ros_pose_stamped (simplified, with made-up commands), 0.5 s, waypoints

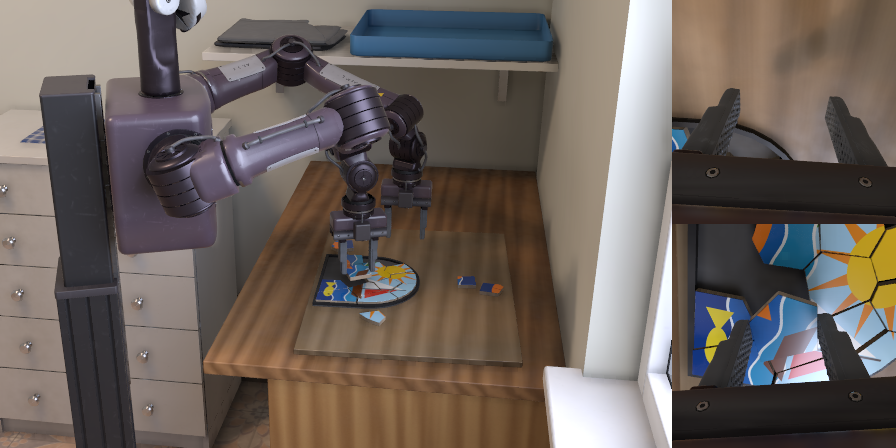R 432 19 61, 0 0 -100, 100 -3 0, 49. L 579 161 63, 0 0 -100, 94 -35 0, 65. Base. Camera 11 -1620 883, 20 90 -39, 97 -22 0
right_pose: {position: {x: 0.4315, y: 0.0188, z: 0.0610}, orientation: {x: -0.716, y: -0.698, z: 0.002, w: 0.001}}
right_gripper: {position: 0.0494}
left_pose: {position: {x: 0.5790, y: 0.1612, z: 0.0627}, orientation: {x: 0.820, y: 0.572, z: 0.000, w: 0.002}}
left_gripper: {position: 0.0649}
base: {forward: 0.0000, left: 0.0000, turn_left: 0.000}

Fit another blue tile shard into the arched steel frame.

right_pose: {position: {x: 0.4253, y: 0.0333, z: 0.0541}, orientation: {x: -0.663, y: -0.748, z: 0.001, w: 0.002}}
right_gripper: {position: 0.0373}
left_pose: {position: {x: 0.5790, y: 0.1613, z: 0.0628}, orientation: {x: 0.820, y: 0.573, z: 0.001, w: 0.002}}
base: {forward: 0.0000, left: 0.0001, turn_left: 0.000}
